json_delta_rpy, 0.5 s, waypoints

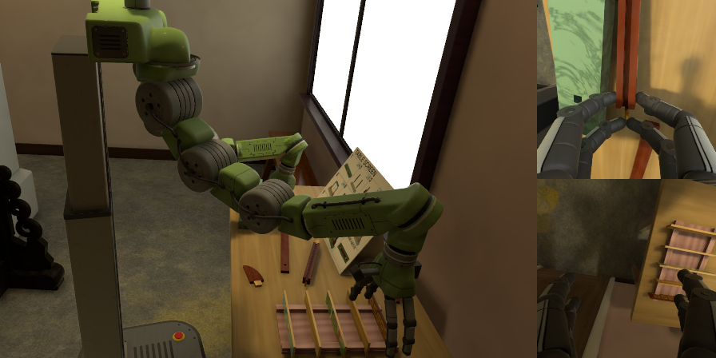R 427 -644 245, -4 2 -100, 3 100 2, 126, tips 18 -74 147, 18 74 147, -18 74 147, -18 -74 147. L 499 136 56, -19 5 -98, 96 -21 -20, 19, tips 19 17 147, 18 -18 147, -18 -8 144, -18 8 144. Base. Camera -32 -1171 842, 32 84 -43, 94 -32 8

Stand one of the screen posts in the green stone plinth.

{"right": {"position": {"x": -0.4, "y": 0.0, "z": 0.1}, "index": {"index_x": 0.0, "index_y": -0.1, "index_z": 0.0}, "middle": {"middle_x": 0.0, "middle_y": -0.1, "middle_z": 0.0}}, "left": {"position": {"x": 9.3, "y": 46.9, "z": 92.9}, "rotation": {"roll": -1.3, "pitch": -6.0, "yaw": 0.1}, "grip": 0.03, "thumb": {"thumb_x": 0.0, "thumb_y": -5.2, "thumb_z": -2.1}, "index": {"index_x": 0.0, "index_y": 6.3, "index_z": -2.2}, "middle": {"middle_x": 0.0, "middle_y": -1.8, "middle_z": -0.1}, "ring": {"ring_x": 0.0, "ring_y": 1.3, "ring_z": 0.4}}, "base": {"forward": 0.1, "left": 0.0, "turn_left": 0.0}}
